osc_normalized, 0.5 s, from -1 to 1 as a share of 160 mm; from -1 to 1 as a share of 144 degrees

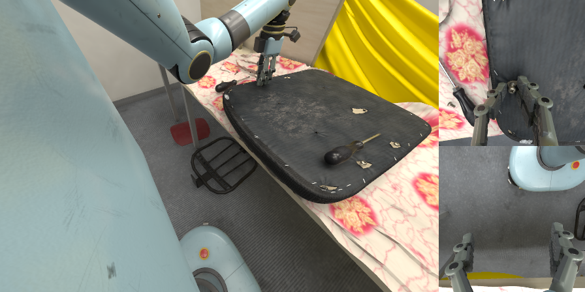R 217 -242 744, 0 0 -100, 0 100 0, 104. L 546 424 825, 0 0 -100, -26 -97 0, 17. Camera 116 63 1104, 34 52 -78, 83 -55 0

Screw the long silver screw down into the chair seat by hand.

[0.000, 0.000, 0.000, 0.000, 0.000, 0.000, -1.00, -0.005, 0.000, -0.006, 0.000, 0.000, -0.403, 0.84]
